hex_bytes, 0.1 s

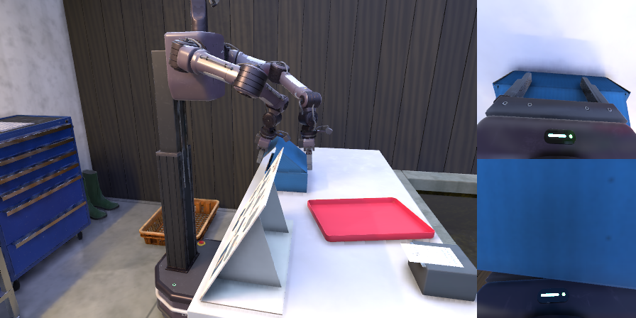R 93 443 1344, -22 94 25, -28 19 -94, 28. L 316 461 1319, 9 100 -2, -21 0 -98, 100. Base. Camera 1342, -1 31 95, 100 2 0

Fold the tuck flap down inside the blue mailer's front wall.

86980D8347DB89B7E5BDB7FC8057FD800800800166800800800
